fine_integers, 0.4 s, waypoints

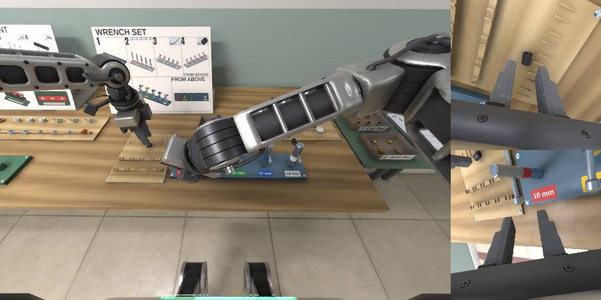R 345 112 89, 35 50 -80, -1 -85 -53, 28. L 485 255 51, 0 -1 -100, 99 14 0, 25. Base. Head 0 50. Camera 117 1 426, 64 0 -77, 0 -100 0
34483,11162,8874,-25494,1410,-4520,2841,48537,25475,5119,20490,23709,-192,2541,0,0,0,6,8715

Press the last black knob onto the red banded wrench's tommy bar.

34467,12066,8881,-25467,1420,-4519,2841,48545,25707,4783,20023,24242,34,2541,-6,-6,0,6,8713
